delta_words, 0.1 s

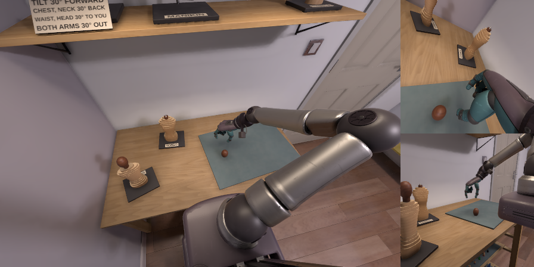R 123 661 486, -2 100 -3, -93 -1 37, 32, tips 15 14 124, 15 79 125, 7 44 74, -10 40 66, -21 39 60. Base. Camera 806, 0 79 62, 100 0 0

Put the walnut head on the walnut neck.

R right 23 down 30 near 6 tipaway 1 ccw 7 tipright 1 close 1t500500500m500500499r500500500l501500500 B500500500
